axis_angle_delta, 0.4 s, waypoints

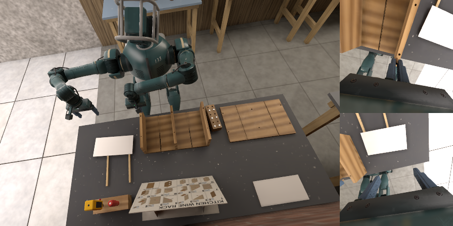R 355 -374 278, 0 1 -100, -1 -100 -1, 89. L 333 -99 195, 0 0 -100, 1 -100 0, 6. Base. Camera 888 86 1105, -49 -1 -87, 14 99 -8

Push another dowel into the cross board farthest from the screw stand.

right position: -0.1 0.0 0.1
left position: 0.1 -0.9 -2.1; rotation: -0.49 -0.67 -0.56 0.7; gripper: 0.0
base: 0.0 0.0 0.0
